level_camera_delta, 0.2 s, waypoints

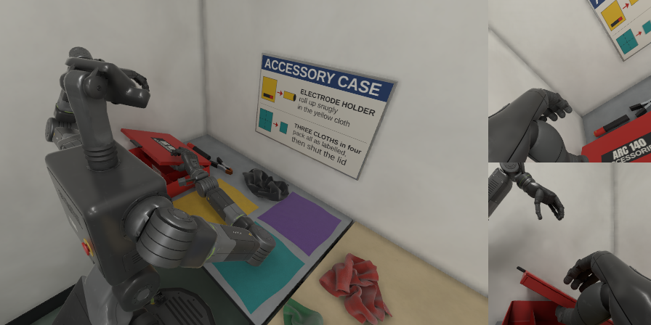R -274 572 861, -78 37 51, -1 -81 58, 33, tips 15 22 124, 21 71 126, 4 70 125, -12 71 122, -27 73 109. L -433 334 995, 23 94 26, -63 35 -70, 69, tips 15 -5 125, 21 -89 126, 4 -89 125, -12 -90 121, -27 -92 108. Base. Camera 1559, 3 55 83, 100 -5 0

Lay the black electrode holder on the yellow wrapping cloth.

R494519494508499492497t500502500i500500500m499500501r500500500l500500500 L500500500500500500501t500500500m500500500r500500500l500500500 B500500500
